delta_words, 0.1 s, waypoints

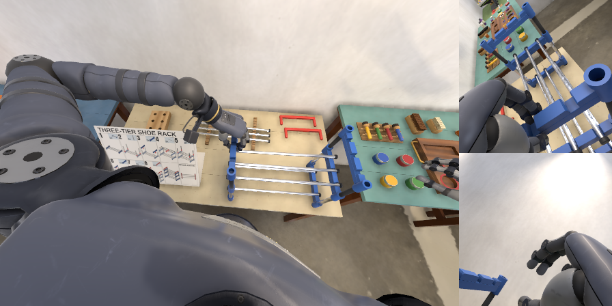R 537 427 158, -52 50 69, -30 -87 40, 36, tips 15 21 124, 24 72 126, 6 72 125, -10 40 66, -21 40 60. L 13 473 267, 2 100 -3, -100 2 9, 12, tips 15 -34 124, 24 -61 125, 6 -61 125, -10 -43 56, -22 -41 51. Base. Head 25 63. Camera 821, 0 89 45, 100 0 0

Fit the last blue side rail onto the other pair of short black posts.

R right 0 close 1t500500500i500500500m499500500r500500500l501500499 L down 4 away 1 tipaway 0 close 12t503474489i498513495m500512495r500500500l501501501 B500500500 E498500
